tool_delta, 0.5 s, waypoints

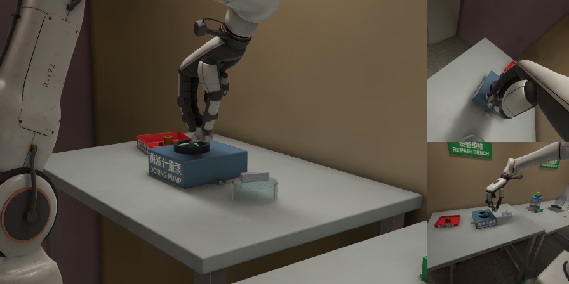R -25 272 1333, 0 100 -2, -61 1 79, 12, tips 22 49 175, 34 81 177, 9 83 177, -14 61 79, -31 59 72. Camera 408, 0 23 97, 100 0 0

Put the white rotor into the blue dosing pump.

R476574513498499498488t501533486i496484494m499482491r499500500l501500501
